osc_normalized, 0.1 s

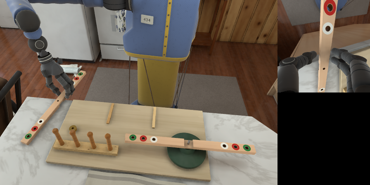R 504 -420 19, 18 26 -95, 14 95 29, 44, tips 0 -33 176, 15 33 178, -15 33 178. Base. Camera 1133 89 764, -68 -13 -72, -19 98 0

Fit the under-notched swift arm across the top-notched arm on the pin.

[0.004, 0.006, 0.000, -0.100, 0.012, -0.006, 0.42, 0.000, -0.018, 0.002, 0.000, 0.006, 0.004, 0.000, 0.006, 0.004, 0.000, 0.000, 0.000]
